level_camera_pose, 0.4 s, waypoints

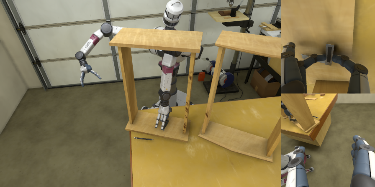R -466 912 1280, 39 55 -74, -90 6 -43, 126, tips 0 -75 145, 23 74 147, 0 74 147, -23 74 147. L 102 1108 990, 1 99 -15, 54 12 84, 12, tips 0 18 129, 23 -90 139, 0 -12 130, -23 -92 138. Camera 1137, -5 64 77, 100 7 0
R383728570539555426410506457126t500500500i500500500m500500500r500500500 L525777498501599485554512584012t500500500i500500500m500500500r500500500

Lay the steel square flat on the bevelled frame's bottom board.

L525774497501599485554512584000t500491496i500508504m500512493r500502502
